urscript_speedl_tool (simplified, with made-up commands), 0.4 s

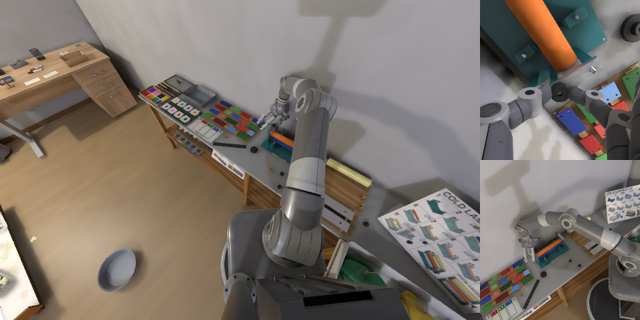R 230 770 779, -8 100 -2, -96 -8 -25, 19, tips 0 -22 174, 30 106 172, 0 20 177, -30 108 170. Base. Camera 897, 0 84 54, 100 0 0

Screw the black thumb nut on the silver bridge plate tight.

speedl(in_tool([0.002, 0.001, 0.000, 0.00, -0.02, 0.21]), a=5)
rq_move(249)
set_thumb([0.000, 0.000, 0.000])
set_index([0.000, -0.002, 0.000])
set_middle([0.000, -0.003, -0.002])
set_ring([0.000, -0.019, 0.010])
set_base([0.000, 0.000, 0.000])
